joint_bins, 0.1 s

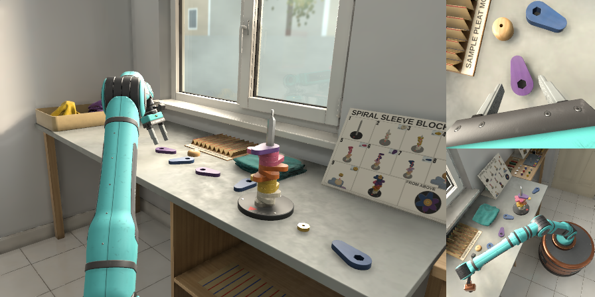R joints -55 38 62 -22 92 -59, 652 691 54, 17 -39 -90, -91 -42 1, 72. Base. Camera -186 -596 467, 66 70 -28, 73 -68 3

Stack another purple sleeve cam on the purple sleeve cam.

128 129 130 128 125 129 167 128 128 128
